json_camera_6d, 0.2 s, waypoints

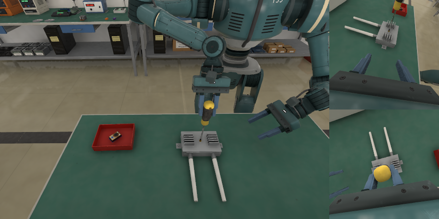R 145 9 564, -2 94 34, -100 -3 4, 33. L 349 71 628, -77 50 39, -8 -69 72, 70. Base. Camera 591, -1 -73 -69
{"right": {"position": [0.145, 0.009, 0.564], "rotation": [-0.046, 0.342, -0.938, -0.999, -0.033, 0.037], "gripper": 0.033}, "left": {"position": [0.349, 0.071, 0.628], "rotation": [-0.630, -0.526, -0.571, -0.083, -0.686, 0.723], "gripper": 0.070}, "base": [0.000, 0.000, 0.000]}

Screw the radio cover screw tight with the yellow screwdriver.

{"right": {"position": [0.145, 0.012, 0.565], "rotation": [-0.197, 0.331, -0.923, -0.977, -0.146, 0.156], "gripper": 0.000}, "left": {"position": [0.349, 0.071, 0.629], "rotation": [-0.630, -0.526, -0.571, -0.083, -0.686, 0.723], "gripper": 0.070}, "base": [0.000, 0.000, 0.000]}
